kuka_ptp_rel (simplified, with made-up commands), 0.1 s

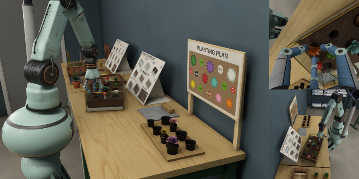R joints -43 19 131 -7 26 34, 261 247 112, 0 0 -100, 97 26 0, 39, tips 0 -27 146, 24 14 146, -24 14 146. Torso joints 317. Base. Camera 60 -1293 626, 27 91 -32, 95 -30 -4

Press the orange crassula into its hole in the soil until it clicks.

PTP_REL {A1 0.07, A2 0.60, A3 0.01, A4 -0.12, A5 -0.60, A6 0.08}
GRIP(24.2)
